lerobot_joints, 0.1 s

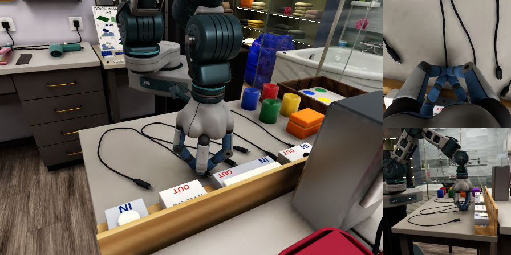R joints 1 -43 31 102 0 47 -59, 520 267 25, 0 0 -100, -20 98 0, 7, tips 0 -12 155, 10 0 155, 0 15 155, -14 0 156. Torso joints 576. Base. Camera 908 334 360, -83 -20 -53, -26 96 5
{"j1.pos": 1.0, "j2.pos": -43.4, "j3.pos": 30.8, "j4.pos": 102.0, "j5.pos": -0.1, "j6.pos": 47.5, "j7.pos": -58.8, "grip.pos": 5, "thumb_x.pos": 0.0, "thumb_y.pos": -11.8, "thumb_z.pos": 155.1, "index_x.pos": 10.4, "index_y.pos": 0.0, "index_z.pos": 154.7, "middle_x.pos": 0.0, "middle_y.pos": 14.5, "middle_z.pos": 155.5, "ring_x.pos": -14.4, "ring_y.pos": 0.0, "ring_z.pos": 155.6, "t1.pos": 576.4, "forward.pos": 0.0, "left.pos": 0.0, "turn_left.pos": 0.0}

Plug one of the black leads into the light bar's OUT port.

{"j1.pos": 0.9, "j2.pos": -43.4, "j3.pos": 30.8, "j4.pos": 101.9, "j5.pos": -0.1, "j6.pos": 47.6, "j7.pos": -58.8, "grip.pos": 0, "thumb_x.pos": 0.0, "thumb_y.pos": -8.4, "thumb_z.pos": 153.2, "index_x.pos": 4.1, "index_y.pos": 0.0, "index_z.pos": 151.2, "middle_x.pos": 0.0, "middle_y.pos": 7.0, "middle_z.pos": 151.5, "ring_x.pos": -5.4, "ring_y.pos": 0.0, "ring_z.pos": 151.1, "t1.pos": 576.4, "forward.pos": -0.2, "left.pos": 0.0, "turn_left.pos": 0.0}
